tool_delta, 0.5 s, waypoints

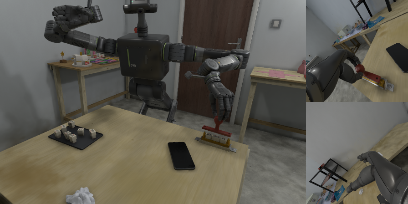R -314 -47 815, 38 13 -92, -92 -3 -39, 96, tips 15 -12 123, 21 106 124, 4 106 125, -13 107 122, -28 104 102. L 267 313 671, 7 95 -30, -22 31 93, 26, tips 15 -26 124, 24 -67 125, 7 -66 125, -10 -43 56, -22 -42 51. Camera 439, 1 36 93, 100 -3 0

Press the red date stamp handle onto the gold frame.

R500500500500500500500 L498500504501498498485t501484496i499509498m500508498r500501500l501501501
